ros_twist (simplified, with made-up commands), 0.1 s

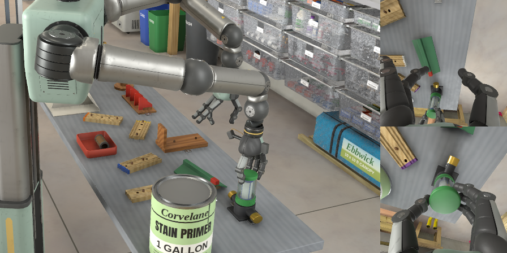R 614 10 1006, -1 0 -100, 62 78 0, 52, tips 0 -33 144, 23 28 146, 0 37 147, -23 29 146. L 543 291 1074, -6 -1 -100, 93 37 -6, 59, tips 0 39 145, 23 -100 132, 0 -37 146, -23 -102 129. Base. Camera 357 -1632 1901, 4 91 -41, 100 -1 6

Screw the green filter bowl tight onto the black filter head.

right_twist: {linear: {x: -0.004, y: 0.005, z: 0.000}, angular: {x: -0.03, y: 0.01, z: -2.04}}
right_gripper: {position: 0.037}
right_thumb: {thumb_x: 0.000, thumb_y: 0.000, thumb_z: 0.000}
right_index: {index_x: 0.000, index_y: 0.000, index_z: 0.000}
right_middle: {middle_x: 0.000, middle_y: 0.000, middle_z: 0.000}
right_ring: {ring_x: 0.000, ring_y: 0.000, ring_z: 0.000}
left_twist: {linear: {x: 0.000, y: 0.000, z: 0.000}, angular: {x: 0.00, y: 0.00, z: 0.00}}
left_gripper: {position: 0.060}
left_thumb: {thumb_x: 0.000, thumb_y: 0.000, thumb_z: 0.000}
left_index: {index_x: 0.000, index_y: 0.000, index_z: 0.000}
left_middle: {middle_x: 0.000, middle_y: 0.000, middle_z: 0.000}
left_ring: {ring_x: 0.000, ring_y: 0.000, ring_z: 0.000}
cmd_vel: {linear: {x: 0.000, y: 0.000}, angular: {z: 0.00}}
